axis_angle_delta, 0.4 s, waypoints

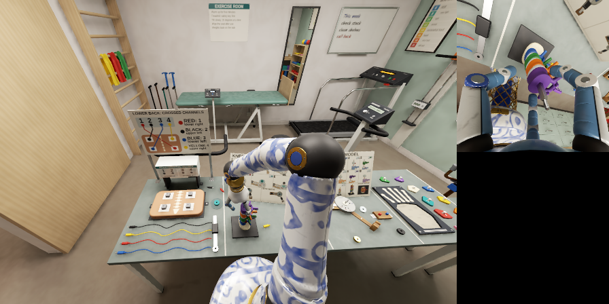R 429 16 200, -1 -18 -98, -8 -98 18, 64, tips 0 -39 146, 34 20 147, -35 20 147. Base. Camera 26 138 852, 78 -11 -61, -15 -99 0

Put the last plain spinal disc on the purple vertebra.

position: -0.4 3.5 5.1; rotation: 0.55 -0.84 0.00 3.0; gripper: 6.6; thumb: 0.0 -0.2 0.0; index: 0.1 0.0 0.0; middle: -0.1 0.1 0.0
